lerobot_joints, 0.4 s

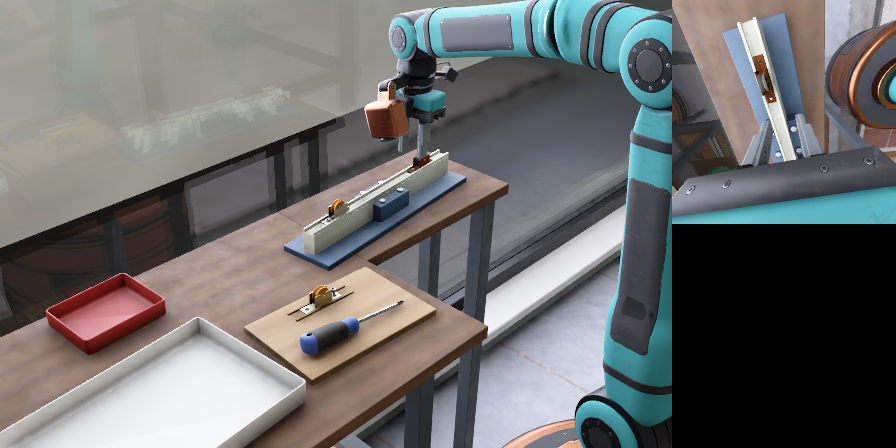R joints 4 -1 107 1 74 -106, 640 -35 119, 0 1 -100, -98 -20 0, 34. Camera -470 968 817, 70 -51 -50, -60 -80 -1
{"j1.pos": 3.7, "j2.pos": -0.5, "j3.pos": 106.8, "j4.pos": 0.8, "j5.pos": 73.8, "j6.pos": -105.6, "grip.pos": 30}

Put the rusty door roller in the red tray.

{"j1.pos": 8.1, "j2.pos": 3.2, "j3.pos": 106.3, "j4.pos": 0.3, "j5.pos": 70.4, "j6.pos": -111.0, "grip.pos": 30}
